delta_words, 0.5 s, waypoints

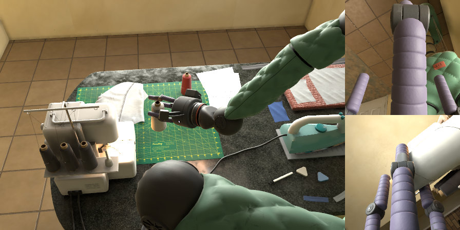R -52 662 663, -78 31 54, 27 95 -17, 42. L 0 544 164, 0 100 0, -9 0 100, 102. Camera 971, 0 73 69, 100 0 0

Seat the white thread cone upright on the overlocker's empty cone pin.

R left 105 up 27 near 128 ccw 4 close 11 L right 0 tipaway 0
